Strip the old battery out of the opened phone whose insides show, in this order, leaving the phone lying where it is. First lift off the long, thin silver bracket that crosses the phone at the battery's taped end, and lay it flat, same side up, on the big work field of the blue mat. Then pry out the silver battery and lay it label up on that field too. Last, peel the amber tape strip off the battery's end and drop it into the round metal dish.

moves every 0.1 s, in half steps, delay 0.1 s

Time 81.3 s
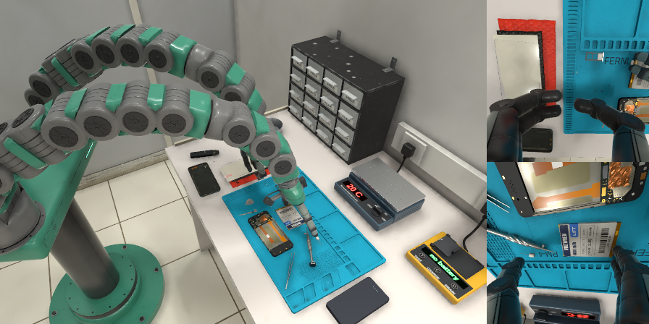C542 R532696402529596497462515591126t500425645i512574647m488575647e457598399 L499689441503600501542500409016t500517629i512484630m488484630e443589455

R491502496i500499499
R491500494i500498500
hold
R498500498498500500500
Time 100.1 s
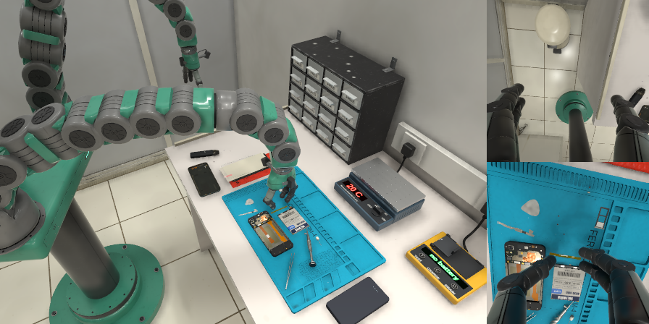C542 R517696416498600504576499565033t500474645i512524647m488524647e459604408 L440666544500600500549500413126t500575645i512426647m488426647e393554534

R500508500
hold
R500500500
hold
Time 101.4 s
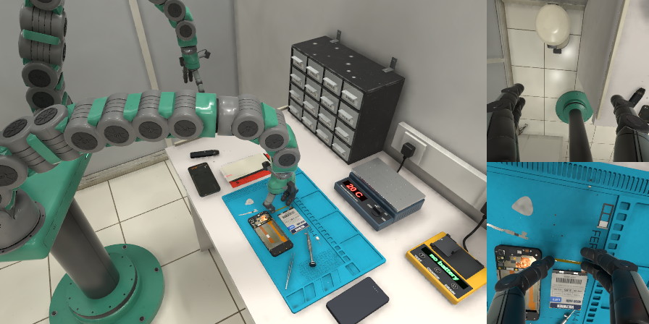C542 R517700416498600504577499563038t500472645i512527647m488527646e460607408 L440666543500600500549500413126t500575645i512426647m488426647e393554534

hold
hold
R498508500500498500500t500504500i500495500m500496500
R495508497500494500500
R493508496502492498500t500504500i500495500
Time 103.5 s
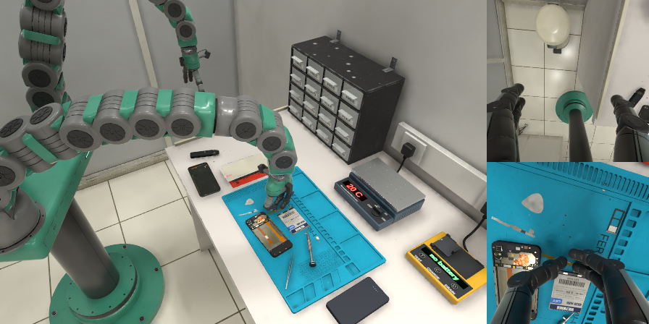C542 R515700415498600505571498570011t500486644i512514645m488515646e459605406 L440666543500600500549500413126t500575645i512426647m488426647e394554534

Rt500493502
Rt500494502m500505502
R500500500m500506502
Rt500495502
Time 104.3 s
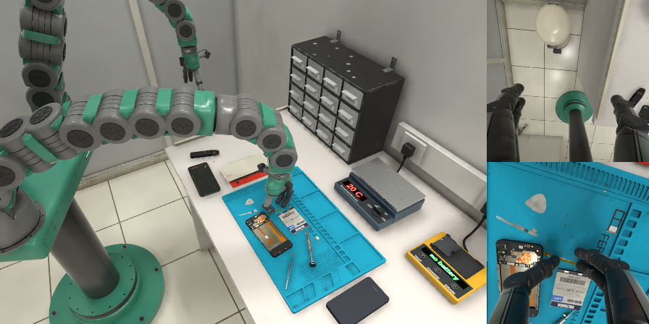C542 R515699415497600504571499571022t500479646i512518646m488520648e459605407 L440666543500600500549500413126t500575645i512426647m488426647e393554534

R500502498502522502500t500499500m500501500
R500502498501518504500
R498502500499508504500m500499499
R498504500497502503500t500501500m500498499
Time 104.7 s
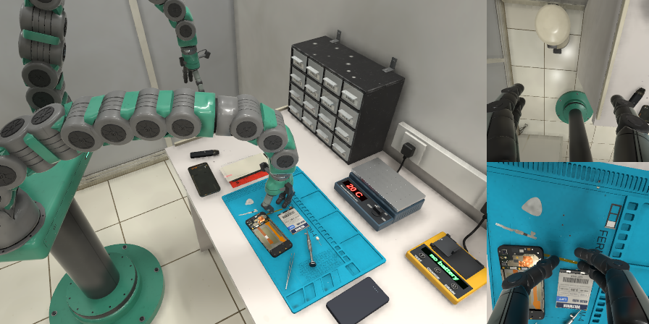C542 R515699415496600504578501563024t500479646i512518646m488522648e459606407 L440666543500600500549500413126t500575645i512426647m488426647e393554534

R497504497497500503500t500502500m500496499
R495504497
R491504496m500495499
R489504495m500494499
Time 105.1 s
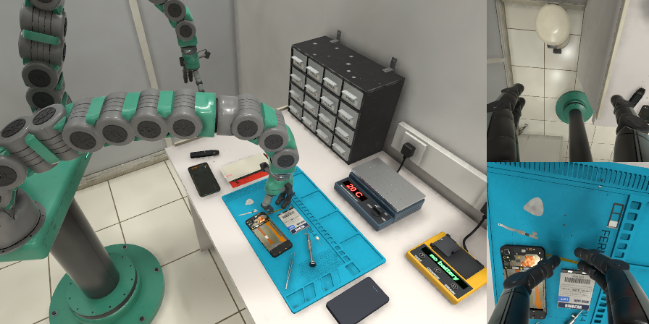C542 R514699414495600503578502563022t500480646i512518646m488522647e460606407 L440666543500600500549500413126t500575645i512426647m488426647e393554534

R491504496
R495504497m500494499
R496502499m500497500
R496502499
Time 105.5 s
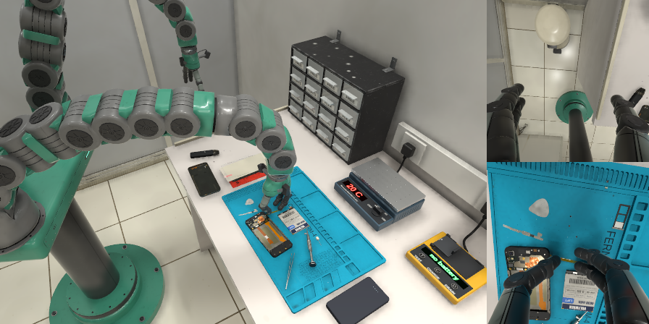C542 R513700413495600503578502563019t500481646i512518646m488516646e459604406 L440666543500600500549500413126t500575645i512426647m488426647e394554534

hold
Rt500500499m500501501
hold
Rm500502501
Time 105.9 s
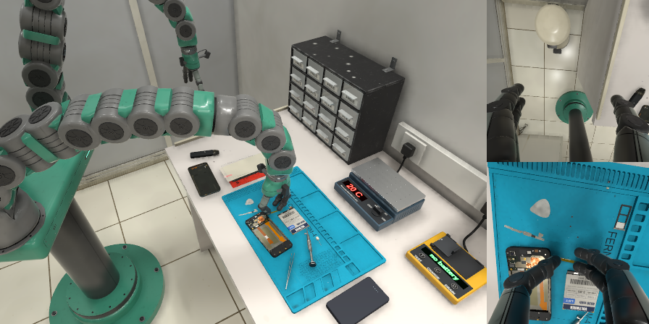C542 R512700413495600503578502563018t500481645i512518646m488515646e459604406 L440666543500600500549500413126t500575645i512426647m488426647e393554534

R502500502502496502500m500503501
R505498503503494503500
R511498505504496501500m500504501
R517498506m500504501
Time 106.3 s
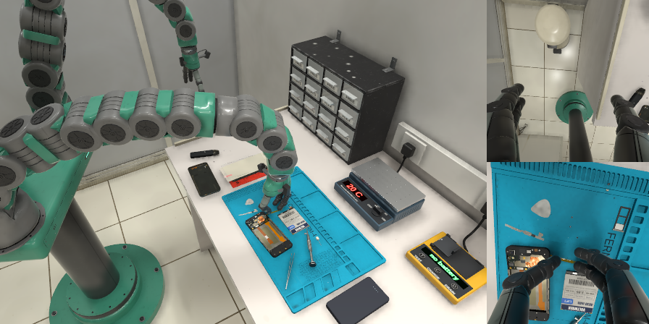C542 R513699414493600505576502565019t500481645i512518646m488517646e460606406 L440666543500600500549500413126t500575645i512426647m488426647e393554534

R515500507m500502500
R511502507t500500501m500501500
R507502504m500500501
R506504501m500501500
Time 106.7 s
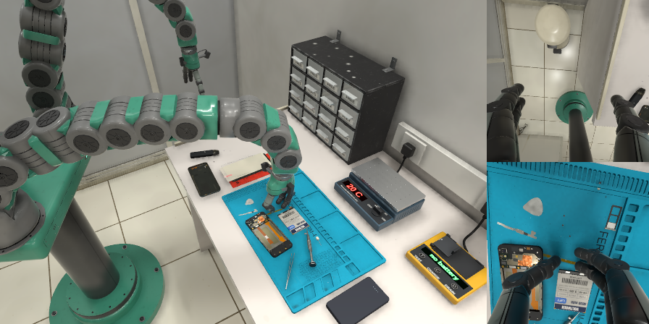C542 R515699415493600505576502565020t500481645i512518646m488518646e461608407 L440666543500600500549500413126t500575645i512426647m488426647e393554534

Rm500501501
R500506498
R497506497m500502501
R495506497m500503501
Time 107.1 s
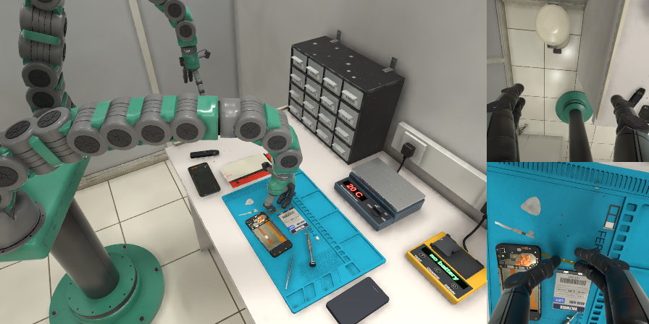C542 R516700415494600505576502565019t500481646i512518646m488517646e461609407 L440666543500600500549500413126t500575645i512426647m488426647e393554534

R493506496t500499500
R491506496
R489506495m500501501
R489506495
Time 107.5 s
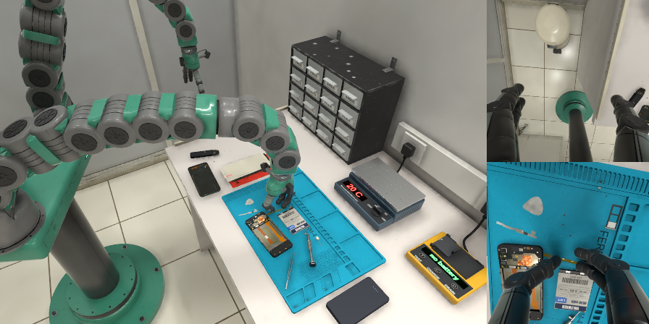C542 R515699414495600505576501565021t500481645i512518646m488520647e460607406 L440666543500600500549500413126t500575645i512426647m488426647e394554534

R488506497m500498501
R488506497
R489508495m500495500
R491508496
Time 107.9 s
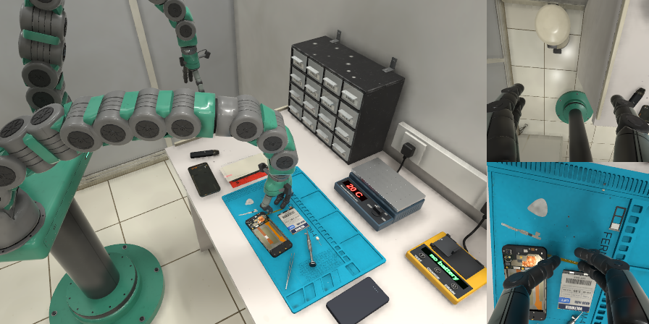C542 R513699414495600505576501565022t500481646i512518646m488523648e459605405 L440666543500600500549500413126t500575645i512426647m488426647e393554534

Rm500493499
Rm500491498
Rm500490498
Rm500490498
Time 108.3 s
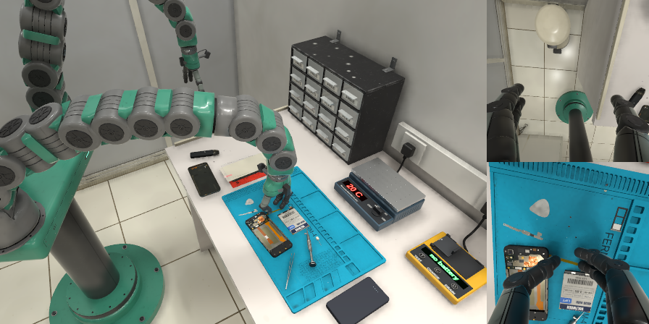C542 R513699414495600505576501565022t500481646i512518646m488522648e459604405 L440666544500600500549500413126t500575645i512426647m488426647e393554534

Rm500490498
hold
R500508500t500501500m500489498
R504508501m500490497
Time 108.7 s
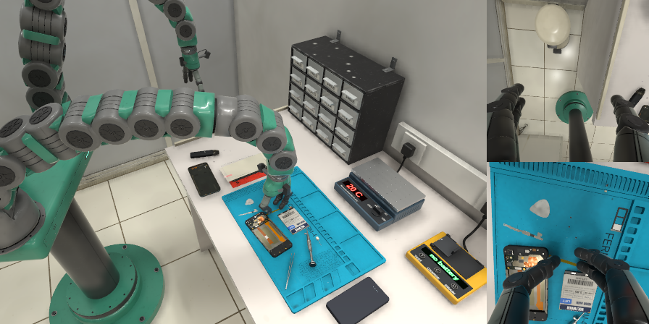C542 R513699414494600505576501565022t500480646i512518646m488520647e459604405 L440666543500600500549500413126t500575645i512426647m488426647e393554534

R508508502m500490497
R510506502
R508506502
R505504503t500503499m500497499
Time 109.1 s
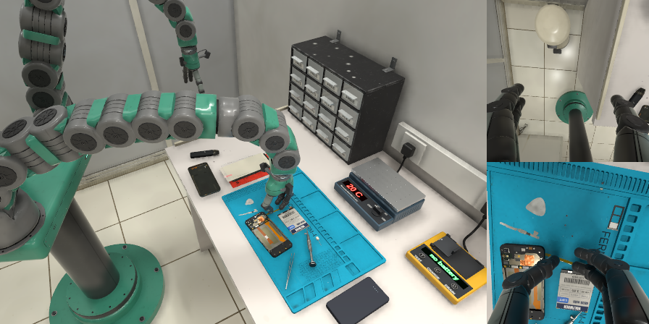C542 R515699414493600505576502565019t500479646i512518646m488512645e460607406 L440666543500600500549500413126t500575645i512426647m488426647e394554534

R505500503t500504499m500499500
R504494501t500502499m500503501
R498482498m500506502
R493470496t500499500m500506501
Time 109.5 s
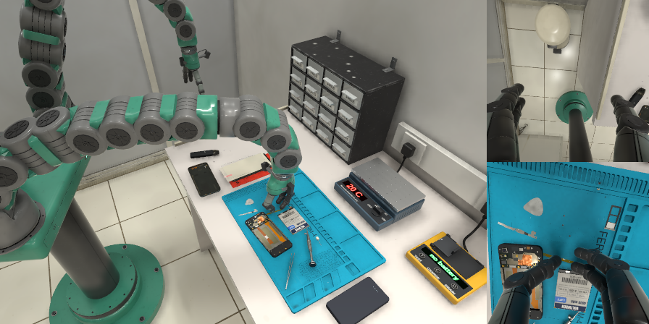C542 R515699415493600505576502565016t500482645i512518646m488512645e461608407 L440666544500600500549500413126t500575645i512426647m488426647e393554534

R479458491m500505501
R467456484
R453464479
R453472481
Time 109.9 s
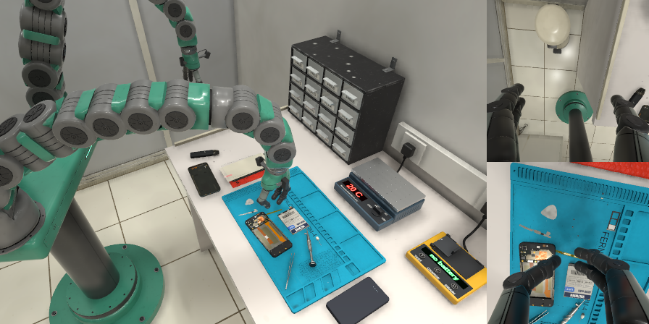C542 R510691413494600505576501565019t500481645i512518646m488518646e457599404 L440666543500600500549500413126t500575645i512426647m488426647e393554534

R468488487
hold
hold
hold
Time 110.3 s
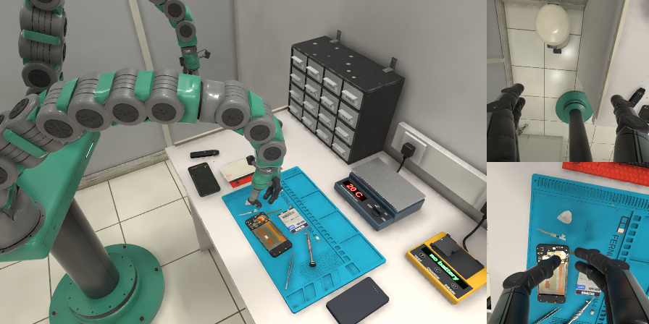C542 R505688410494600505576501565019t500481645i512518646m488518646e453590401 L440666543500600500549500413126t500575645i512426647m488426647e394554534

Ri500501500
Rt500487503i500513503m500513503
Rt500458503i500538503m500538503
Rt500435492i500564494m500564494
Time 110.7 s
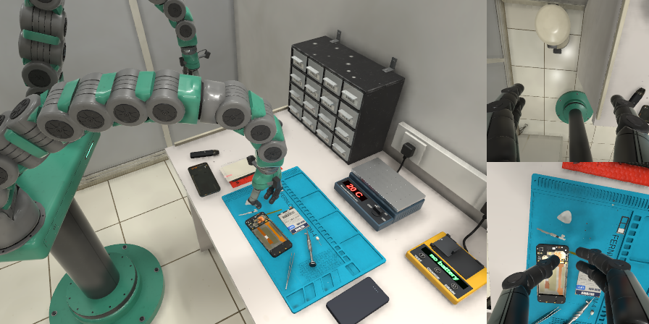C542 R505688410493600505576502565044t500468648i512530650m488530649e453591401 L440666543500600500549500413126t500575645i512426647m488426647e393554534

Rt500433481i500570481m500570481
Rt500454478i500545483m500545483
Rt500475484i500528483m500528483
Rt500490492
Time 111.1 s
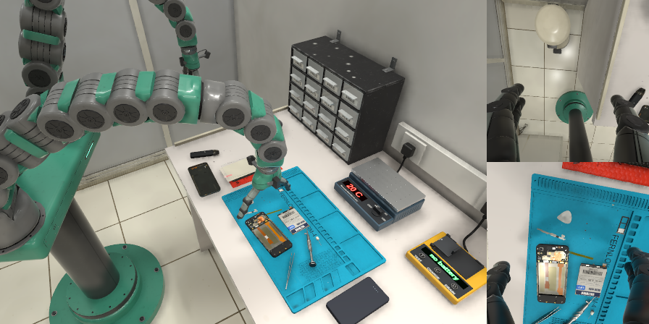C542 R505688410493600505576502565126t500406632i512595634m488595634e453591401 L440666543500600500549500413126t500575645i512426647m488426647e393554534

Rt500493494
hold
Rt500498497
hold
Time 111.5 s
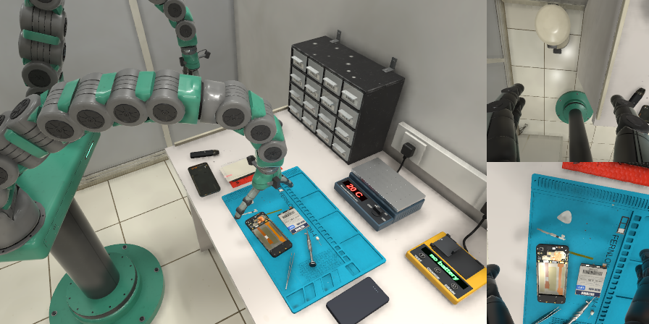C542 R505688410493600505576502565126t500399626i512601629m488600630e453591401 L440666543500600500549500413126t500575645i512426647m488426647e393554534

Rt500502502i500498502m500499502
Rt500510510i500490508m500490508
Rt500520516i500480514m500479514
Rt500523517i500476515m500475515
Rt500518512i500481511
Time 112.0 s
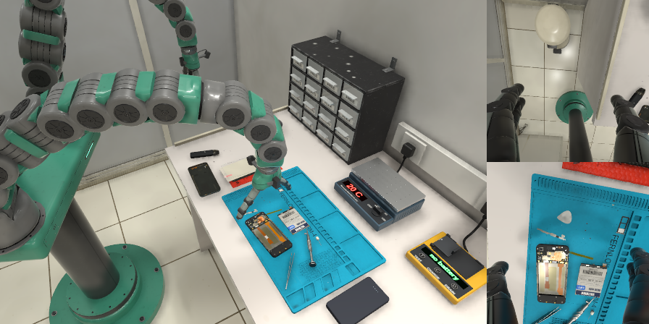C542 R505688410493600505576502565126t500411637i512589639m488588639e453591401 L440666543500600500549500413126t500575645i512426647m488426647e393554534

Rt500510506
hold
Rm500498501
Rt500503500i500497500m500496501
Rt500508500i500491500m500491501
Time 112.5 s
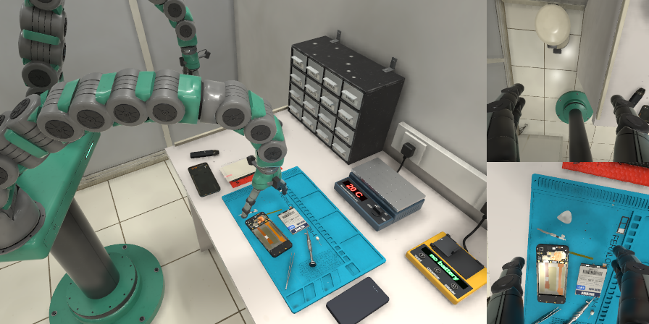C542 R505688410493600505576502565126t500425646i512575647m488575646e453591401 L440666543500600500549500413126t500575645i512426647m488426647e393554534

R502500500500502500500t500512500i500488500m500488500
R503500503498502502500t500511500i500489500m500489500
R503502503498504502500t500509499i500489499m500490499
R503502503t500506500i500489500m500489500
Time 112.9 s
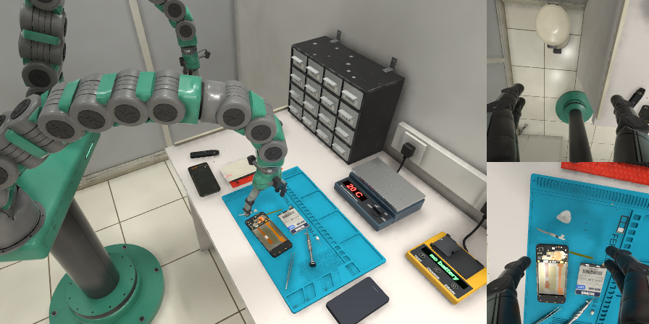C542 R505688411493600504577503564107t500437646i512561647m488562647e454592402 L440666543500600500549500413126t500575645i512426647m488426647e393554534

R503500503500504502500t500505500i500489500m500489500
R505500503500504502500t500506500i500488500m500488500
R507502504498506502500t500507500i500488500m500489500
R507502504498506502500t500508500i500488500m500489500
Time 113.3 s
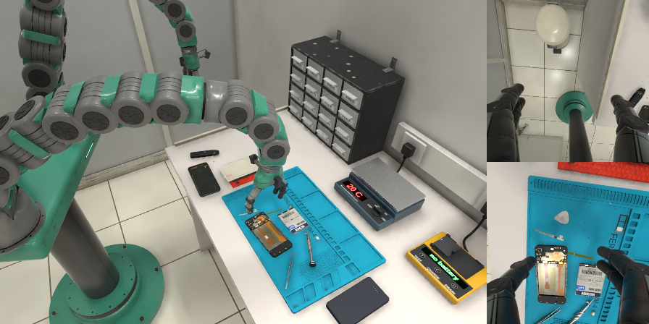C542 R506689411492600504579504562087t500444646i512548647m488548647e455594403 L440666543500600500549500413126t500575645i512426647m488426647e393554534

R507500506497506503500t500508500i500488500m500488500
R507500504497506503500t500508500i500488500m500488500
R507504506497508503500t500509500i500488500m500488500
R507504506498508502500t500509500i500488500m500488500
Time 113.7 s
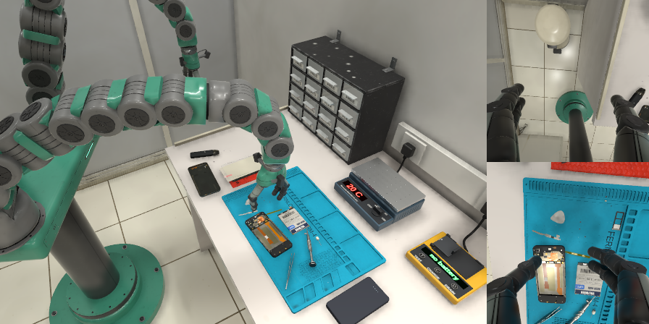C542 R508689412490599502581507558064t500453646i512534647m488535647e457597405 L440666543500600500549500413126t500575645i512426647m488426647e393554534

R509502506498508502500t500509500i500488500m500488500
R509500504498506502500t500511500i500495500m500494500
R507502504497506503500t500512500i500494500m500494500
R507504506497506503500t500513500m500496500
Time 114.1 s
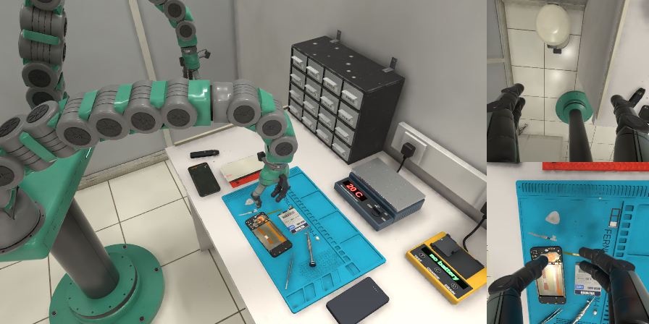C542 R509689413488599501584509554041t500465646i512523647m488524647e458600407 L440666543500600500549500413126t500575645i512426647m488426647e393554534

R509504506497508503500t500507500i500499500m500498500
R507502504497508503500t500507498i500493498m500493498
R507502504497506503500t500503500i500499500m500499500
R511500507498506502500t500505498i500497499m500497499
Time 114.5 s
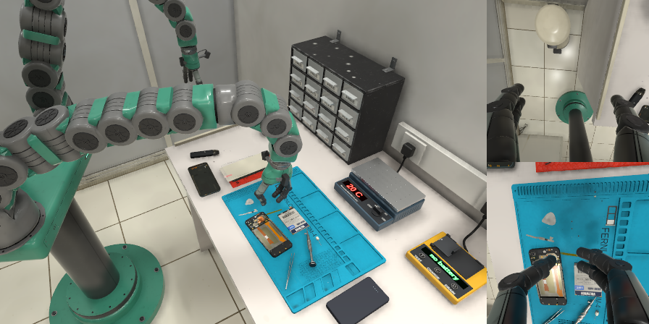C542 R510690414486599500586513549029t500475646i512520647m488520647e460604409 L440666543500600500549500413126t500575645i512426647m488426647e393554534

R507504506498508502500t500511497i500494498m500494498
R507504506497508503500t500501500i500501500m500501500e512524503
R509500504497506503500t500499501i500503501e513524499
R509502504497506503500e513528497
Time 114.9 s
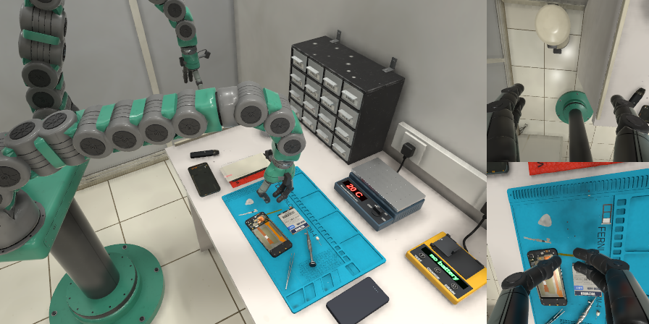C542 R513690415484599499588515544017t500482644i512516645m488516645e463611410 L440666543500600500549500413126t500575645i512426647m488426647e394554534

R507502506497506503500e513530497
R509502504498506502500e513534495
R505504503500506502500e512536491
R505502503500506500500e509524486
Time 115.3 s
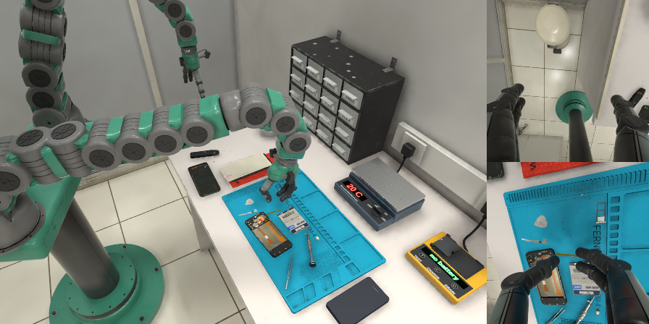C542 R514690416482598497590518540023t500479645i512520647m488519646e465617409 L440666544500600500549500413126t500575645i512426647m488426647e393554534

R503504503500506500500e508514481
R500508502e505510487
R500512500e504512493
R500516500500500500500e503516497
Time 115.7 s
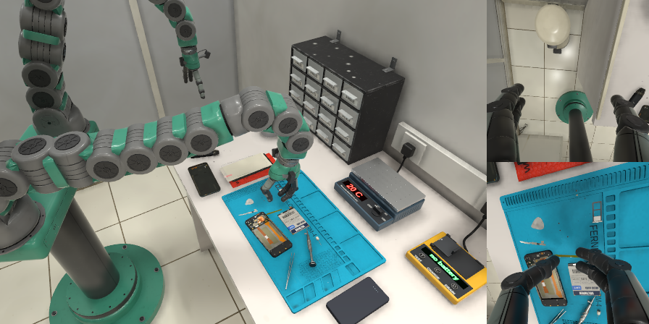C542 R515691417482598498591518537023t500479645i512520647m488519646e466619407 L440666544500600500549500413126t500575645i512426647m488426647e393554534

R500518500 L500500500
R500520500500500502500
R500516500
R500518500
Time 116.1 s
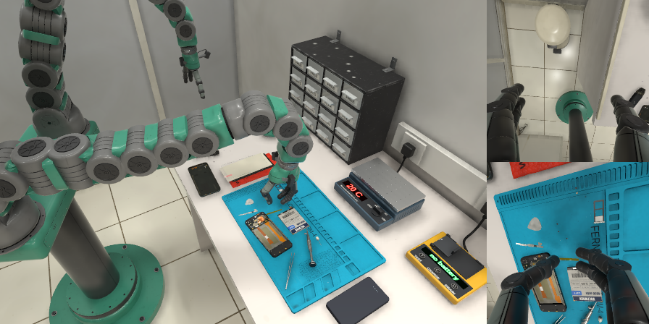C542 R515695417481598498591519537023t500479645i512520647m488519646e467624407 L440666544500600500549500413126t500575645i512426647m488426647e393554534

R500512500e501502494
R500508500
hold
L500500500
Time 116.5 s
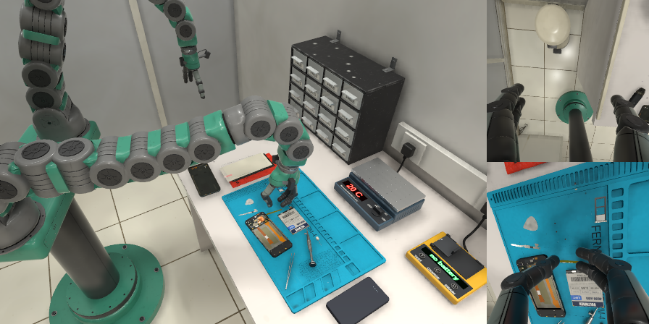C542 R515697417481598497591519537023t500479645i512520647m488519646e467626407 L440666544500600500549500413126t500575645i512426647m488426647e393554534

hold
hold
hold
R500506500
R500510500
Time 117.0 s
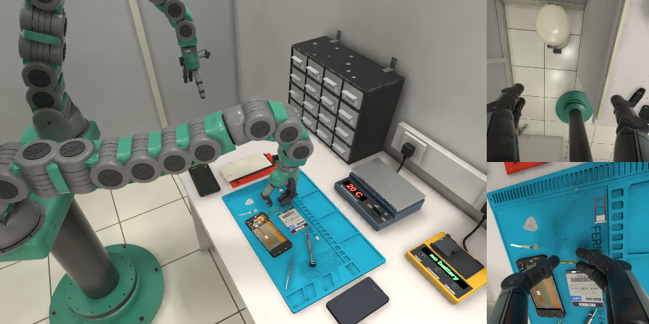C542 R515697417481598498591519537023t500479645i512520647m488519646e467626406 L440666544500600500549500413126t500575645i512426647m488426647e393554534

R500512500
R500508502
R500506500
hold
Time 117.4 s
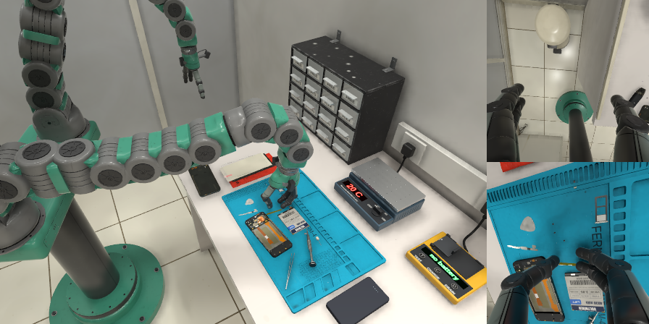C542 R515699417481598498591519537023t500479645i512520647m488519646e467626406 L440666544500600500549500413126t500575645i512426647m488426647e393554534

R497502497m500501501e497478503
R493502496m500502501
R491502496
R491502496
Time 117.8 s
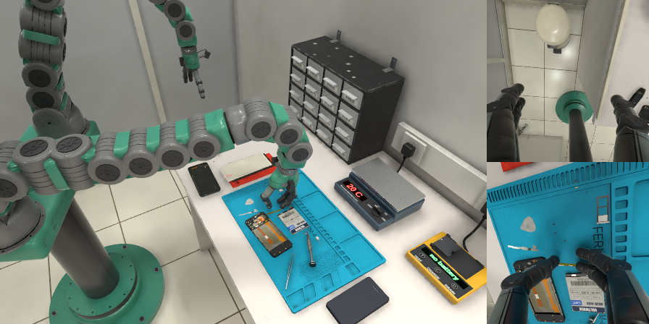C542 R514699417481598498591519537023t500479645i512520647m488519646e467622407 L440666544500600500549500413126t500575645i512426647m488426647e393554534

R491504496
R489504495m500499501 L500500500
R487504495
R489506495m500497501
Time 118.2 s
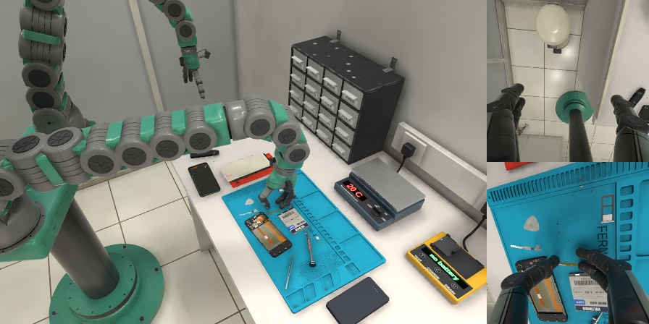C542 R513699416481598497591518537025t500479645i512520647m488523646e466616406 L440666544500600500549500413126t500575645i512426647m488426647e393554534

R491506496
R489506495m500496501
R487506495
R487506495m500495500
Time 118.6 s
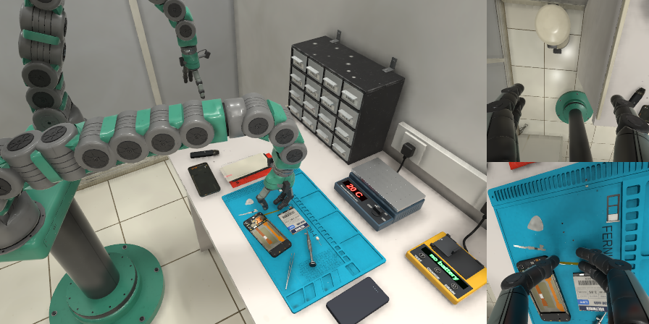C542 R511699415482598497591518537025t500479645i512520647m488523647e464611406 L440666544500600500549500413126t500575645i512426647m488426647e393554534

R491506496m500495500
R493506496
hold
Rm500496499
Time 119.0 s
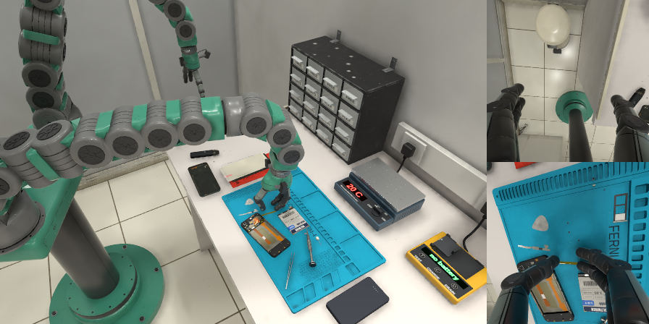C542 R509699414481598498591518537024t500479645i512520647m488520647e464610405 L440666543500600500549500413126t500575645i512426647m488426647e393554534

hold
hold
Rm500498500
Rm500499500
